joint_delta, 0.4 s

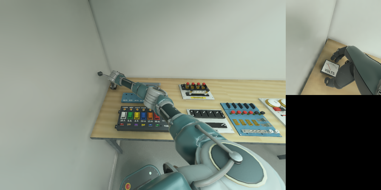R joints 63 10 -62 45 28 -54 75, 785 -55 31, 16 28 -95, 87 -49 0, 55, tips 15 12 124, 24 81 125, 6 82 125, -10 40 66, -21 39 60. Torso joints 688. Base. Camera 126 -34 606, 60 -27 -75, -41 -91 0

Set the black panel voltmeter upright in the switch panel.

R499501500501500500500489t500506500i500495500m500495500l501500500
